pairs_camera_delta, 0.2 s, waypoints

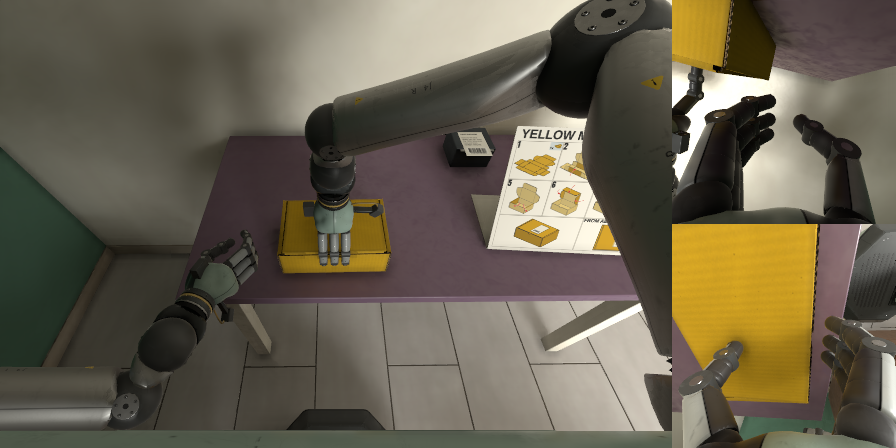R -5 34 683, 0 55 84, 3 84 -55, 94, tips 0 -58 144, 23 54 147, 0 53 147, -23 53 147. L -207 44 638, 19 -59 79, -97 -1 23, 20, tips 0 20 145, 23 -18 147, 0 -18 146, -23 -19 147. Base. Head 0 52. Camera 657, 0 -61 -79

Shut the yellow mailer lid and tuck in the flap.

R: position x=+0 y=+7 z=+3 rotation rx=-0.6 ry=+0.0 rz=-0.1 grip=-3 thumb thumb_x=+0 thumb_y=+3 thumb_z=+1 index index_x=+0 index_y=+0 index_z=+0 middle middle_x=+0 middle_y=+1 middle_z=+0 ring ring_x=+0 ring_y=+1 ring_z=+0 | L: position x=+0 y=+0 z=+0 grip=-1 thumb thumb_x=+0 thumb_y=+0 thumb_z=+0 index index_x=+0 index_y=+0 index_z=+0 middle middle_x=+0 middle_y=+0 middle_z=+0 ring ring_x=+0 ring_y=-1 ring_z=+0 | base forward=+0 left=+0 turn_left=+0.0
